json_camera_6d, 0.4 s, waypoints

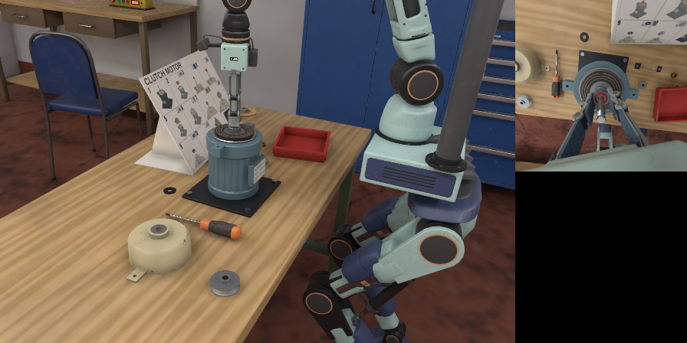R -57 -139 1098, -4 89 46, 3 -46 89, 28. Base. Camera 606, 4 -88 -46
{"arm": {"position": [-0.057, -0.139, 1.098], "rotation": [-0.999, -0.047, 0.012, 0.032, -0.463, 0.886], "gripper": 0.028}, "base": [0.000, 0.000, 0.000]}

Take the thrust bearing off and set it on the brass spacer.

{"arm": {"position": [-0.051, -0.236, 1.051], "rotation": [-0.999, -0.048, 0.010, 0.031, -0.463, 0.886], "gripper": 0.000}, "base": [0.000, 0.000, 0.000]}
